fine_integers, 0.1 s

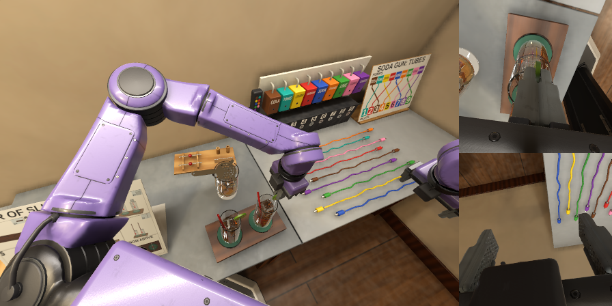R 488 -377 1115, 33 -38 -86, 76 65 0, 94. L 408 -34 1033, 0 0 -100, -73 -68 0, 4. Base. Head 20 51. Camera 122 26 1537, 59 22 -78, 34 -94 0
48780,-37704,111478,11155,24012,-2982,9400,40753,-3448,103299,-28810,12461,51,406,0,0,0,3478,8886

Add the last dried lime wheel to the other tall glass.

48769,-37695,111482,11155,24011,-2982,9400,40593,-3308,103285,-28812,12461,46,0,26,-1,-1,3463,8886
